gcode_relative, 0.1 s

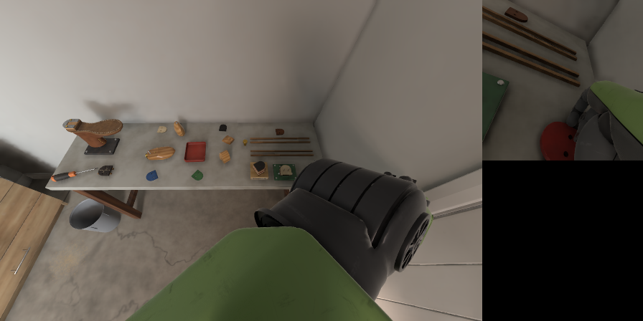R 190 -592 -1, 5 4 -100, 56 -83 0, 30, tips 16 16 107, 16 78 108, 6 43 74, -10 40 66. Base. Camera 103 -44 828, 40 -33 -86, -63 -78 0

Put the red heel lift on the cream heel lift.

G91 G1 X-0.3 Y0.3 Z1.6 A0.0 B0.0 C0.0 S27.5
M100 (thumb) 0.1 0.0 1.1
